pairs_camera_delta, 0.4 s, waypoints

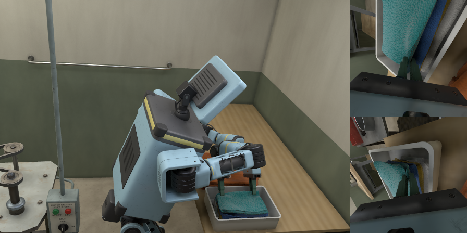R 235 387 1642, 5 99 -13, -25 14 96, 7. L 402 389 1670, 4 99 -15, -22 15 96, 9. Base. Camera 1981, 11 -87 -47

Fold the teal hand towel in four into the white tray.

R: position x=+0 y=-4 z=-1 rotation rx=-0.5 ry=+0.0 rz=+0.2 grip=+19 | L: position x=+0 y=-4 z=+0 rotation rx=+0.2 ry=+0.0 rz=+0.0 grip=+17 | base forward=+0 left=+0 turn_left=+0.0
